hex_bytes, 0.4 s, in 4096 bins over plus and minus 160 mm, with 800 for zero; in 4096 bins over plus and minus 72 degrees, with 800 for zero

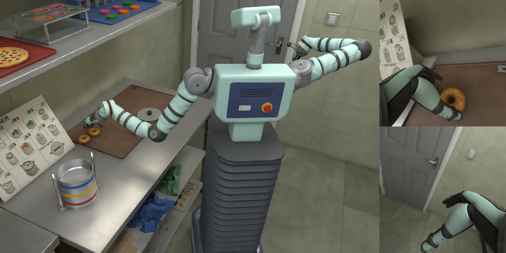R 630 716 1701, -29 94 19, 56 0 83, 81, tips 13 -10 103, 18 89 104, 3 90 105. L -480 971 1353, -11 91 40, 97 0 26, 51, tips 13 4 104, 13 -83 105, 5 -36 62. Base. Camera 1884, 2 57 82, 100 -4 0

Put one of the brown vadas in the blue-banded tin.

80080080080080080000080080080080080080080080080077080295B8008008005F8800800800800800800800800800800800800
